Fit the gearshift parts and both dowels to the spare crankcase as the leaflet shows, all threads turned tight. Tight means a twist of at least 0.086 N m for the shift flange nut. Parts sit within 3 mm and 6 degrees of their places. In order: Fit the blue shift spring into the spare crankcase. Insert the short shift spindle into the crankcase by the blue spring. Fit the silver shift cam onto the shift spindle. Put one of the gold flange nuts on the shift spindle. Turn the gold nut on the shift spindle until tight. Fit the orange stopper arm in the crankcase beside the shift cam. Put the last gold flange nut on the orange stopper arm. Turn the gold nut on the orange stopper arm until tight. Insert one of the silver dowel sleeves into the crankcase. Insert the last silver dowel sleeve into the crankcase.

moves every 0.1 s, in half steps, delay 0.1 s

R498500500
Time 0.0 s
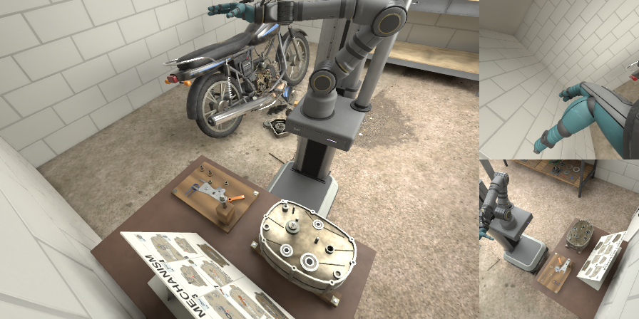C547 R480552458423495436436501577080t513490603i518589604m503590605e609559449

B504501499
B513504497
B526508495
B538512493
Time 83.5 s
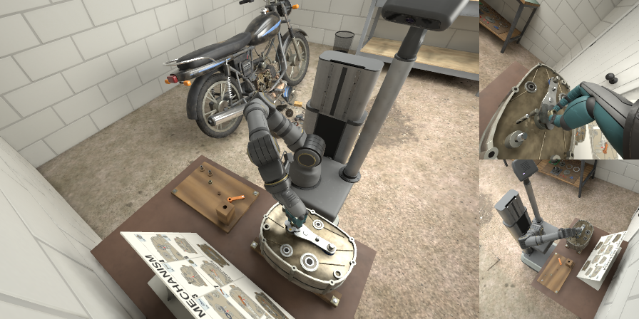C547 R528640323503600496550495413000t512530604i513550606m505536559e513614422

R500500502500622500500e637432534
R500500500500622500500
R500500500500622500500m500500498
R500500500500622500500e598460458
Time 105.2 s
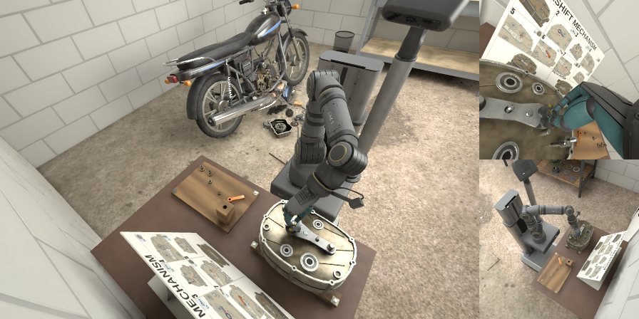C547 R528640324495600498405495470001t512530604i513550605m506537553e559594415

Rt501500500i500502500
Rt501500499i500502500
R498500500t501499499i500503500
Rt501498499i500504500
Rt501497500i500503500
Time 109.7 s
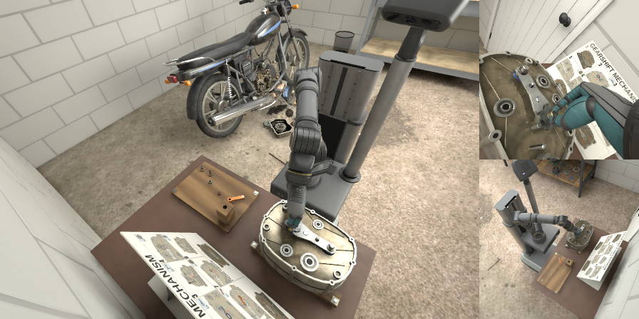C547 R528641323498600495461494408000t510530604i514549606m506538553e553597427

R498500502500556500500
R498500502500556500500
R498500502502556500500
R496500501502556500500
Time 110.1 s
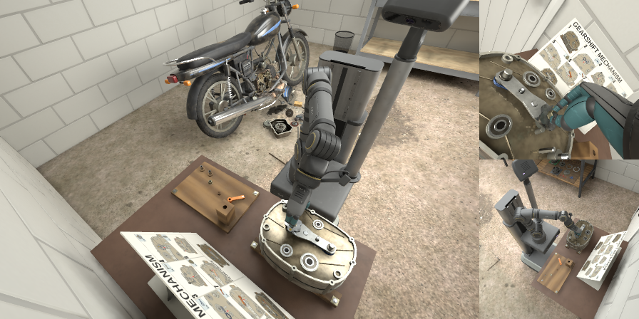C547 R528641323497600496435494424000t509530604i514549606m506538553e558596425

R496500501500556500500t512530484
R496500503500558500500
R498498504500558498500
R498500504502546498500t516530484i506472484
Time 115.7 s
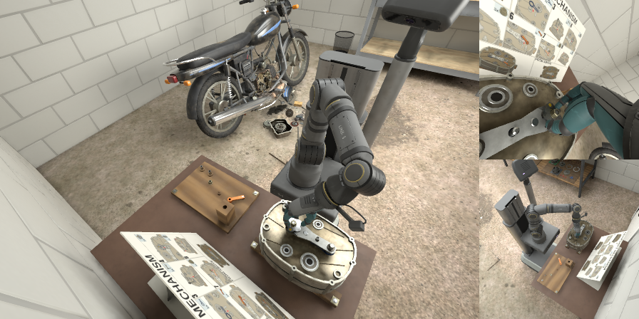C547 R529641323495600500400495507015t512520604i513559606m505537562e559594402

R489496505t500505500i500495500m500500501
R494496503500500500500t500499500i500496500
Ri500498501m500500501
R498498500500502500500i500496500
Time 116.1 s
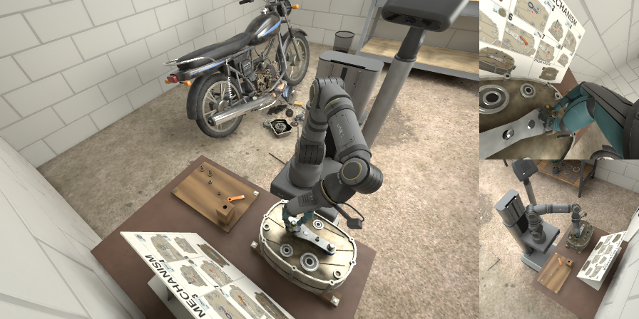C547 R528641323495600500400495506009t513523604i513553605m505537563e559594403

R498500500i500495500
Ri500495500
Rt500503500i500497499
Rt501514497i502487495m500500498
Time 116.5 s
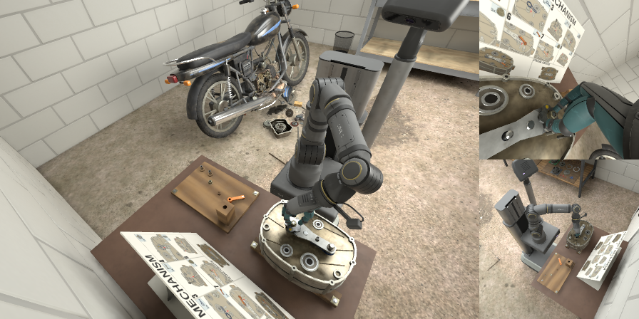C547 R528641323494600500400494506009t513521604i513549606m505537563e559594403

Rt502524492i504478489m500500497
Rt503527488i506473484
Rt503524489m500500497
Rt503525489i505472484m500500497
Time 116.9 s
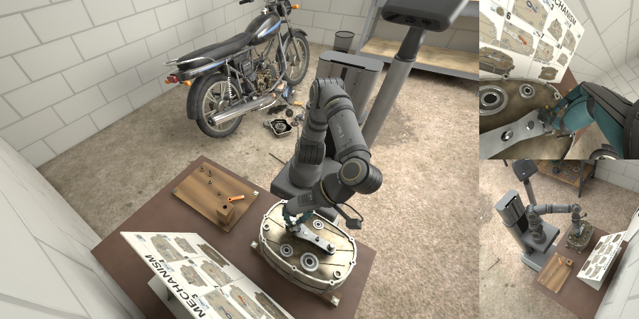C547 R528641323495600500400494507001t513528603i514547605m506537560e559594403

hold
R500498500500502500500m500500497
R500498500500512500500
R500498498500526500500
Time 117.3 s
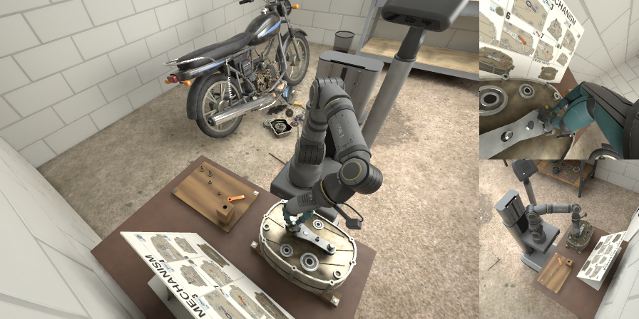C547 R528641323494600501401494509001t513528603i514547605m506537556e559594402

R500500498500542500500m500500498
R500500498500552500500
R500498500500550500500
R500498500500542500500t506525488m500501498
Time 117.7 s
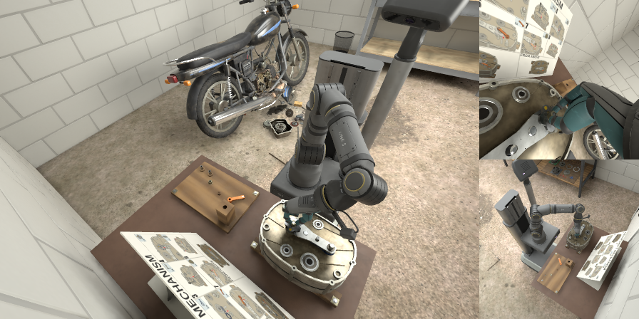C547 R528641323495600502406494532001t510528603i514547605m506537554e558595396

R500498500500526500500
hold
Rt510525489i505474485
hold
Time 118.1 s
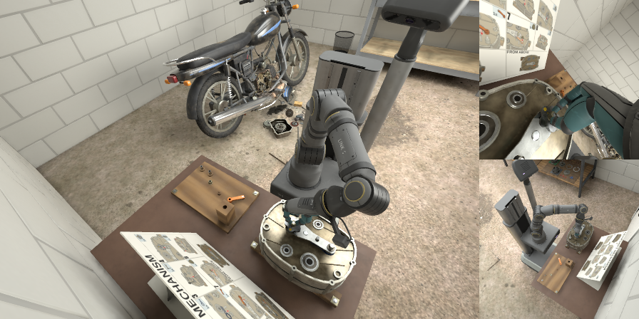C547 R528641323495600503411494546001t508528603i514546605m506538553e557596391

hold
R502498500500512498500
R502498500500524498500
R502498500500534500500t511525488
R502498502500532500500
R502498502500522500500
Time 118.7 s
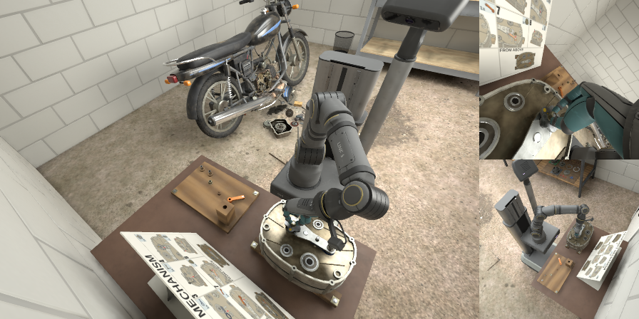C547 R528641323496600503419495558001t508528603i514546605m506538553e556598386

Rt513525488
R502498500500504500500
Rt515526488
hold
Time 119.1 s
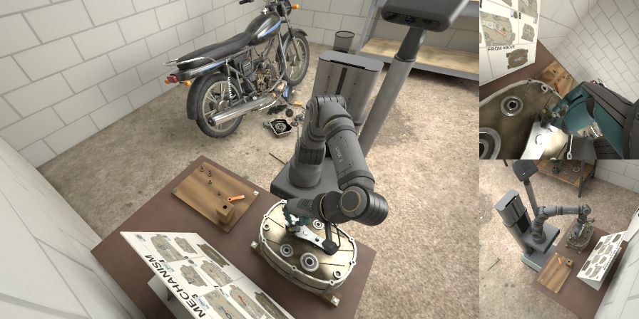C547 R527641323496600503423494563001t507528603i514546605m506538553e556598385

R500500500500500500500
hold
Rt516526487i505475486
hold
R500500500500500500500
hold
Rt517526487
hold
Rt516526488
Rt509513496i502488495
R502498500t499500500i499500500
Rt500499500i500501500
Rt500498500i499501500
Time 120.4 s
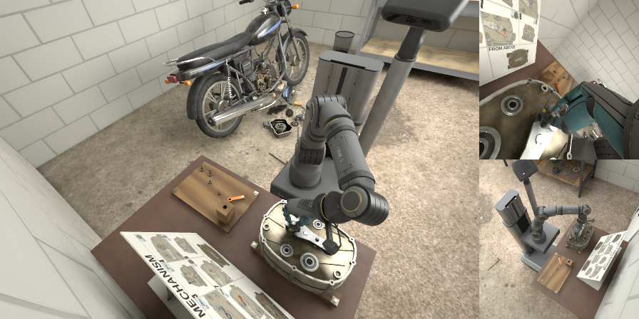C547 R528641323495600503422494563002t507528603i515547605m506538553e556598385

Rt501498500i500501500
Rt501496500i499502499
Rt503494500i499507499m500499504
Rt504495501i498509499m500500505
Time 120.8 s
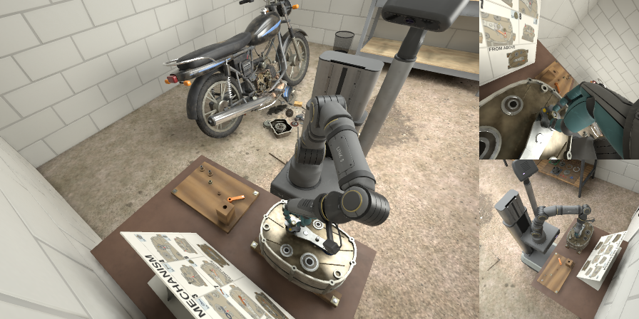C547 R528641323496600503422494563007t507525603i514551605m506538553e556598385

Rt504497501m500500505
Rt503499501i499503500m500500505
Ri500500501m500499504
Ri500499501m500499503
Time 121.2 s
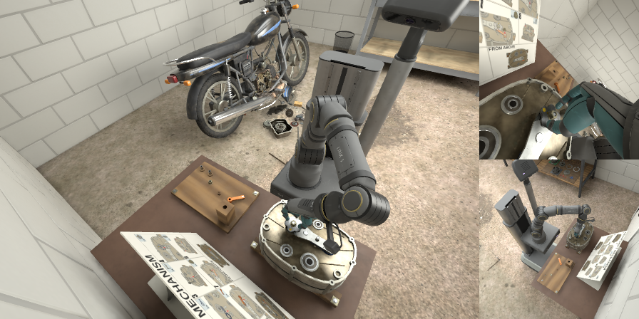C547 R528641323496600503422494563015t511521604i513559605m506538558e556598385

hold
Ri500499500m500500502
Re512500502
hold
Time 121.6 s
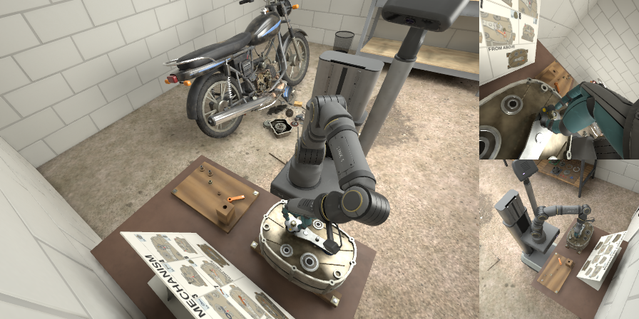C547 R528641323496600504423494563014t512521604i513558606m506536562e556598385

R500492502500498500500t501498500i500501500e518498502
R496472503500496500500e511498506
R487456510496486501500
R468458528487470506500i500501500
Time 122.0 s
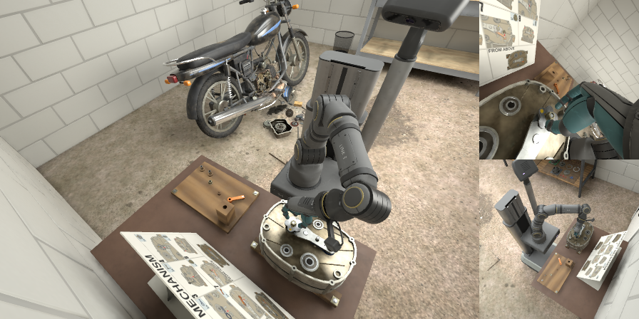C547 R528638323495600503421494562016t513519604i513559605m506537563e559598386

R450472546476450513500
R438490559471434520500
R435502562473424525500
R436510560482420528500
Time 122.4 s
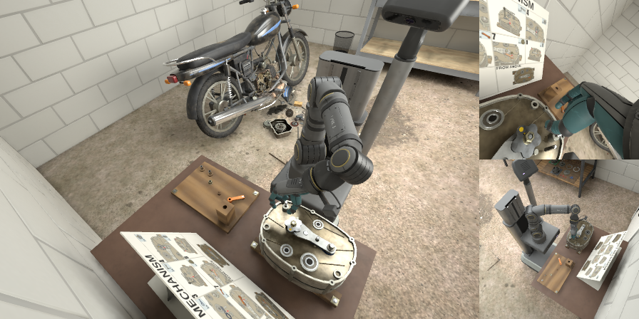C547 R517634332487598484405492529017t513519604i513560606m506537563e557594413

R438514555492416529500
R441518551504416531500
R443520547512414530500
R446522545518416529500e468564605
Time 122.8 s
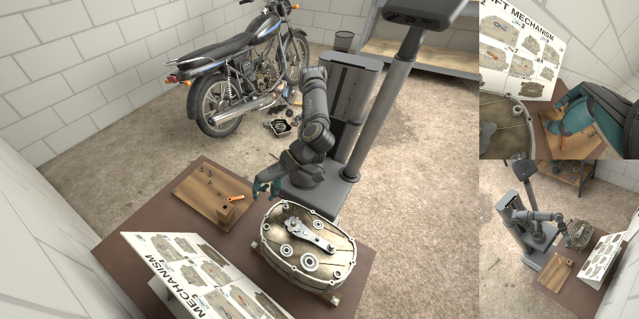C547 R506636342480595475406475477017t513519604i513560606m506537563e555602439

R448524544523416527500e439578597
R448526542525416527500e422588587
R446530541527416526500e414596572
R446534539529418524500e412600553
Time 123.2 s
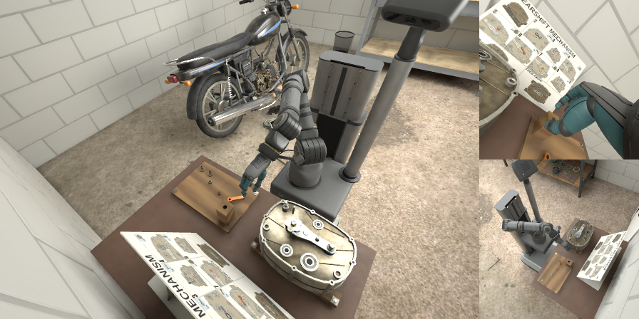C547 R497641350477595478436468430017t513519604i513560606m506537563e543617455

R448538540533418524500e409602535
R448546540537418523500e424580514
R449554538541420524500e450544500
R451566536542424522500e471512490
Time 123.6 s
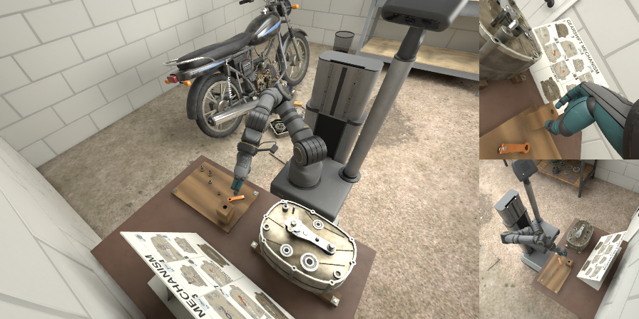C547 R488649357473595486483481403017t513519604i513560606m506537563e529632459

R460572531536432521500e483496488
R473572521526450515500e489496491
R487558510517468510500e493500495
R496534503
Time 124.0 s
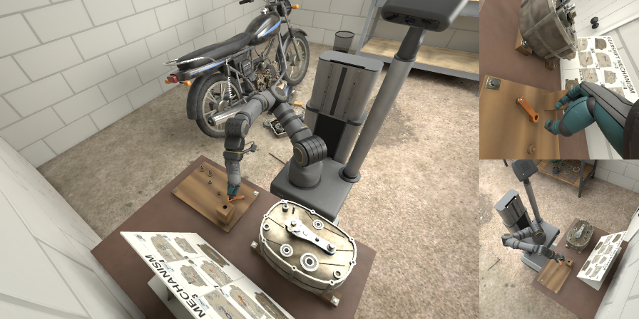C547 R482662362467594492518498402017t513519604i513560606m506537563e527632458

hold
hold
R498498498500500500500
hold
hold
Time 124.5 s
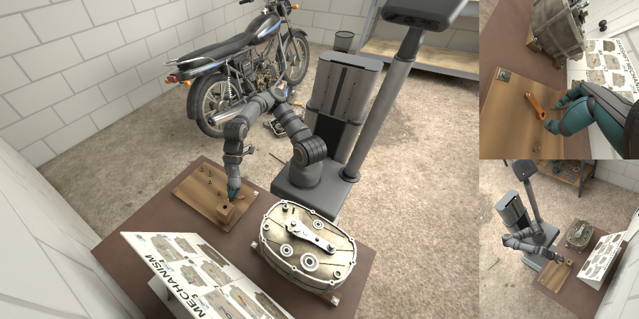C547 R482663362467594493520500402017t513519604i513560606m506537563e526633458

R502514500
R504528501e509496505
R502534500e512490504
R498530498e510486499
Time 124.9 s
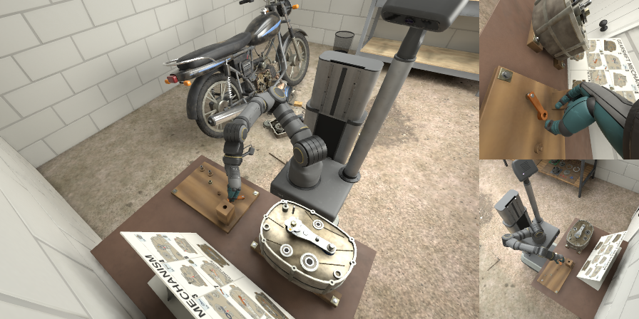C547 R482666362467594493520500402017t513519604i513560606m506537563e527632458

R494526497e504492497
R494520497
R494512499
hold
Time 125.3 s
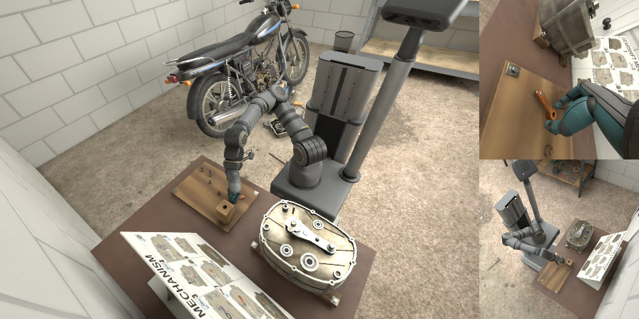C547 R482671362467594493520500402017t513519604i513560606m506537563e528631458

hold
Rt500502500i500497500
Rt500504500i500494500
Rt500504500
Rt499504500i500494500
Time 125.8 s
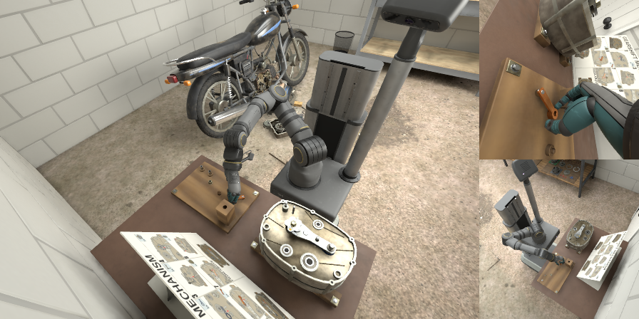C547 R481671362467594493520500402014t513520604i513557606m506537563e528631458

Rt500503500i501494500
Rt500503500i501494500
Rt500499500i500498499
Rt501505499i501493498m500500499
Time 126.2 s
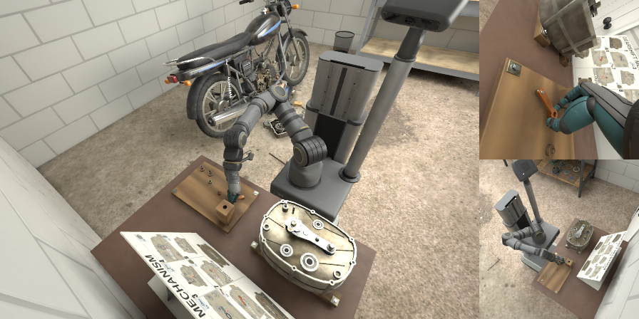C547 R481671362467594493520500402008t513523604i513551606m506537563e528631458

Rt501512497i502488496m500500497
Rt502517495i503485494
Rm500500497
Rt501517495i502485494m500500497
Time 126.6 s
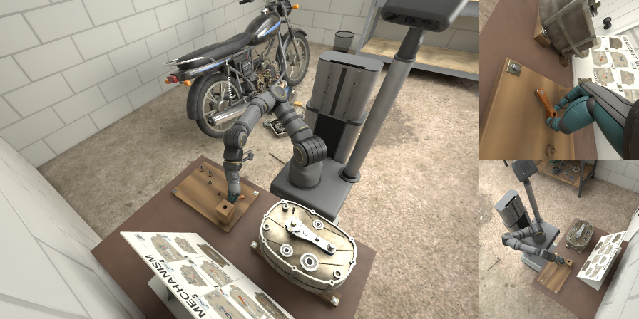C547 R481671362467594493520500402006t513524604i514549605m506537560e528631458

hold
Rt502517495m500500497
hold
hold
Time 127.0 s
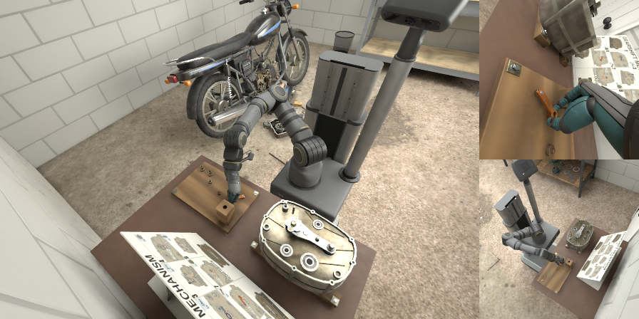C547 R481671362467594493520500402006t512525604i514550605m506537557e528631458

Ri502484494m500500498
hold
hold
Rm500501498
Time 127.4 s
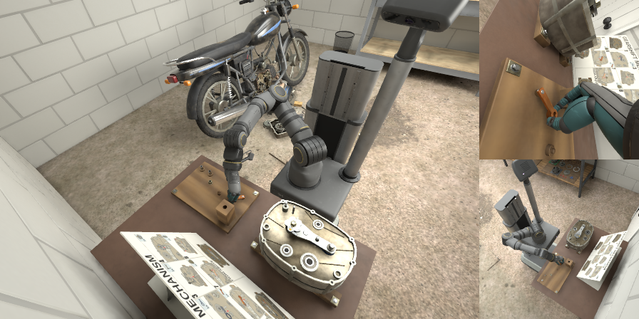C547 R481671362467594493520500402006t513525604i514550605m506537555e528631458

hold
R500502498
hold
hold
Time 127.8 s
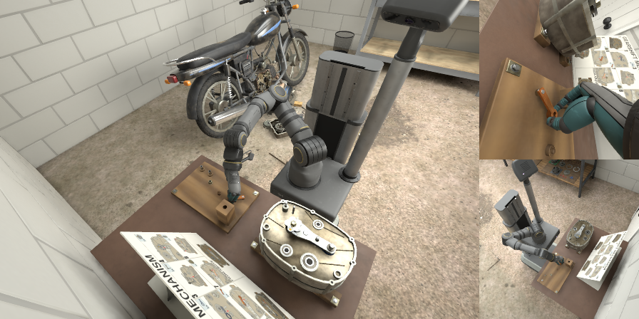C547 R481671362467594493520500402006t513525604i513550605m506538553e528631458

hold
R500492498
R501480496
R507456493
R520434486
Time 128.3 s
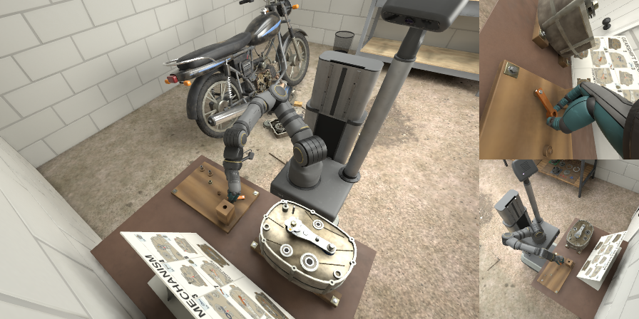C547 R482668362467594493520500402006t513525604i513550605m506538553e528630457

R544410475
R565396462500506500500e515456480
R583394452501530496500
R590402447499556492500
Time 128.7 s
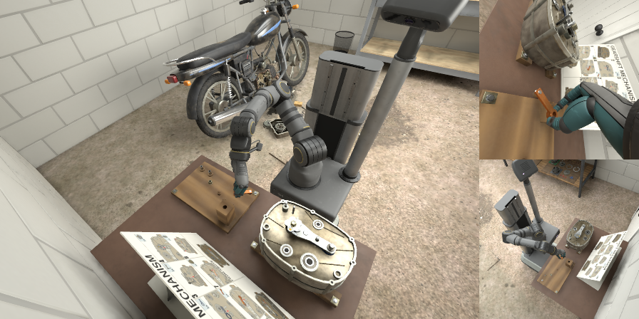C547 R492650356467594495515500401006t513525604i513550606m506538553e531622454

R590416447499578492500
R586430447499590494500e598408430
R583440448501594496500
R584448446500594500500
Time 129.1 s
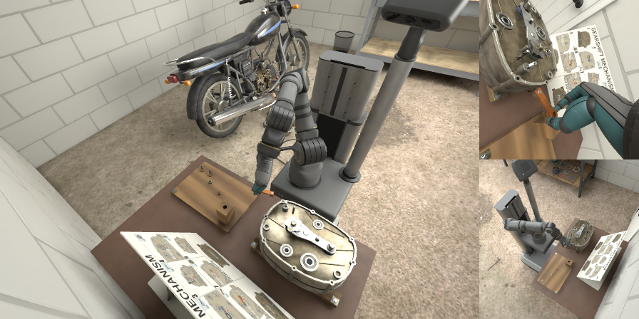C547 R508636347472595511463500407006t513525604i513550606m506538553e549605442

R588460447501586504500
R586476447503576506500
R566502460503554504500
R540524475501534504500
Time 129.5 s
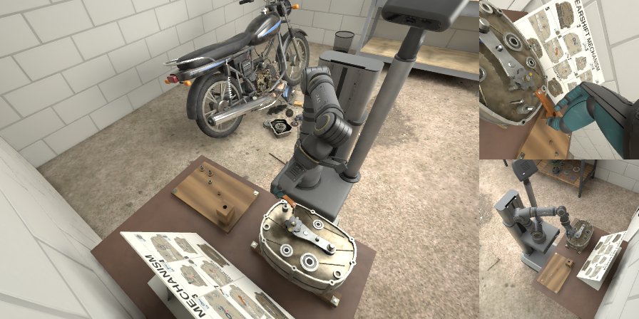C547 R523631338478594525424500435006t513525604i513550606m506538553e557596423

R515526490500516502500
hold
hold
hold
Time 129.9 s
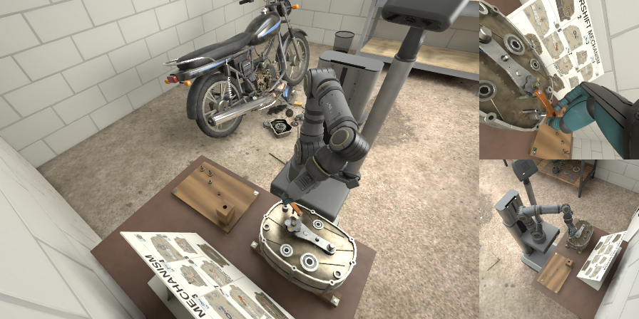C547 R526635337479594527420499440006t513525604i513550606m506538553e558595421

R498500502
R496502501493496495500
R494504503487492490500
R492504503483490488500
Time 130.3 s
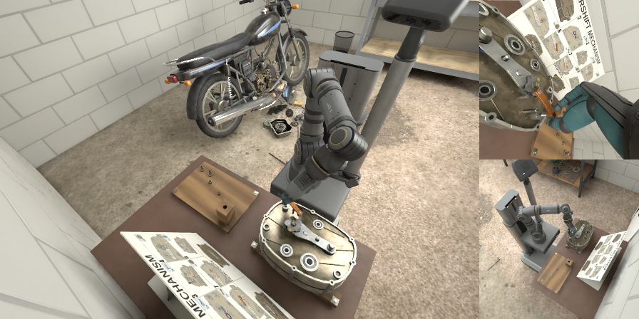C547 R525635337481595523421499439006t513525604i513550606m506538553e558596423

R494504503483490490500
R496504501
R496506501494496497500
R498506500
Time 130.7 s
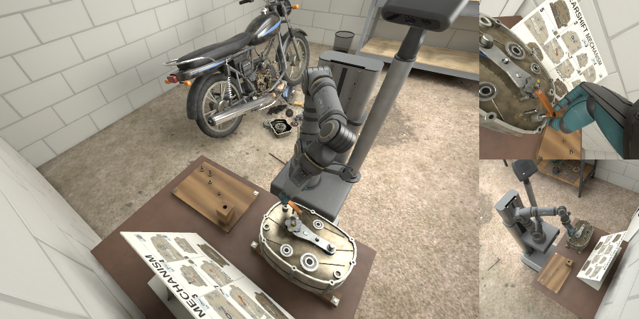C547 R525636338484598515424498435006t513525604i513550606m506538553e557597427

R498506500
R498506500
R498508500
R498510500e492500501
